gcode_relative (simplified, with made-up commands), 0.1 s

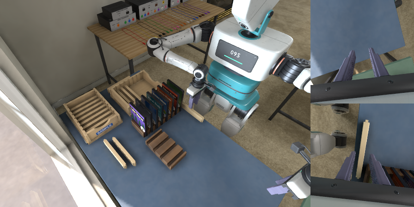R 278 -82 853, 0 0 -100, 100 -1 0, 38. L 479 437 1008, -3 -13 -99, -98 22 0, 38. Base. Camera 917 279 1693, -43 -48 -77, -74 68 -1

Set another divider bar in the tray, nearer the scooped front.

T1 G91 G1 X0.0 Y0.3 Z-0.8
